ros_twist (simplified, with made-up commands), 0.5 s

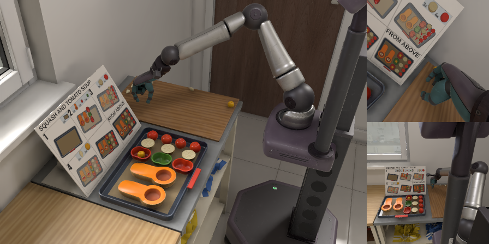R 668 113 92, -2 10 -100, 99 15 0, 17, tips 15 25 124, 15 69 125, 6 44 74, -10 40 66, -22 40 59. Base. Camera 33 1331 1080, 27 -73 -63, -93 -36 1

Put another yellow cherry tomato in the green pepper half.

twist: {linear: {x: 0.226, y: -0.020, z: -0.007}, angular: {x: -0.14, y: -0.02, z: 0.14}}
gripper: {position: 0.017}
thumb: {thumb_x: 0.000, thumb_y: 0.000, thumb_z: 0.000}
index: {index_x: 0.000, index_y: 0.000, index_z: 0.000}
middle: {middle_x: 0.000, middle_y: 0.000, middle_z: 0.000}
ring: {ring_x: 0.000, ring_y: 0.000, ring_z: 0.000}
little: {little_x: 0.000, little_y: 0.000, little_z: 0.000}
cmd_vel: {linear: {x: 0.000, y: 0.000}, angular: {z: 0.000}}
